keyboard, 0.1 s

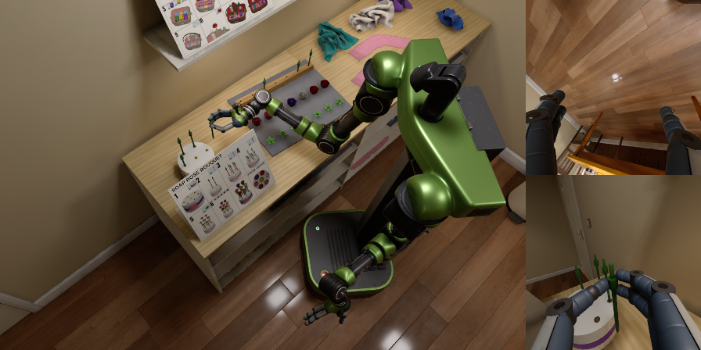R -204 1333 950, -98 11 -17, -17 0 99, 6, tips 0 -13 144, 12 11 146, -12 9 146. L 249 1563 190, -30 88 -37, 94 33 2, 126, tips 0 75 145, 12 -74 147, -12 -74 147. Base. Camera 2367, 1 88 47, 100 -1 0

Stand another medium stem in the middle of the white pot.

R> a14 r1 s17 q1 x6
